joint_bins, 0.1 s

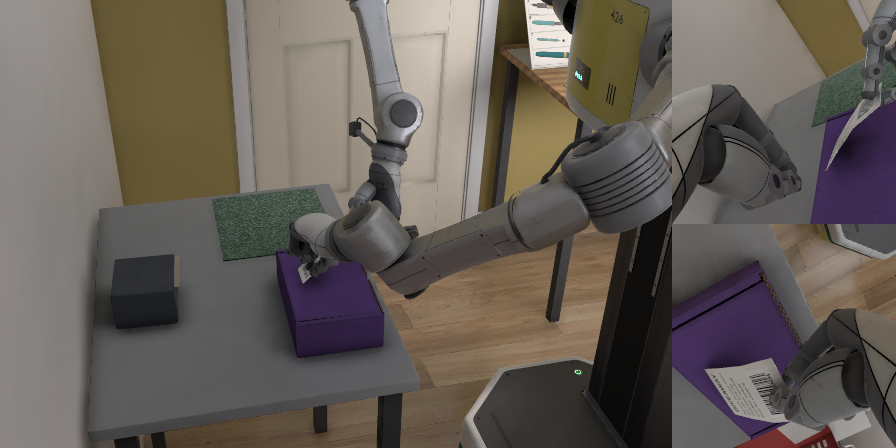R joints 104 29 -136 114 4 -26 -30, 591 35 146, 78 49 -39, -46 4 -89, 0, tips 19 53 131, 17 67 134, 7 49 67, -12 47 60. L joints 72 60 -104 92 12 16 65, 673 142 159, 14 -32 -94, -39 85 -35, 0, tips 18 -45 134, 18 -58 136, 7 -47 73, -11 -44 65. Torso joints 757. Base. Camera 870 1214 898, -18 -84 -52, -98 22 0

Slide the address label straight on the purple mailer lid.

129 123 129 126 132 126 130 1 128 128 128 128 128 128 128 128 128 128 128 128 128 128 128 128 128 128 128 0 128 128 128 128 128 128 128 128 128 128 128 128 128 128 128 128
